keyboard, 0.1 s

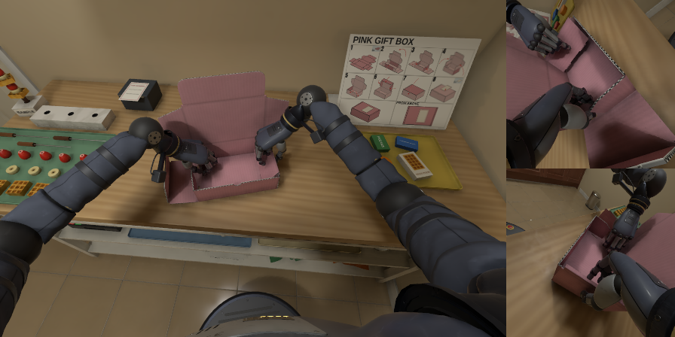R 47 544 423, 0 100 -3, -98 -1 -22, 15, tips 16 22 123, 16 62 125, 6 43 70, -10 41 63, -21 40 56. L -179 574 410, -19 97 17, -96 -15 -23, 7, tips 22 -57 117, 23 -70 124, 4 -86 125, -12 -87 121, -27 -85 110. Base. Head -8 54. Camera 602, 0 81 59, 100 0 0

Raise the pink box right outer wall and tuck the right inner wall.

R> a2 x3 L> x7
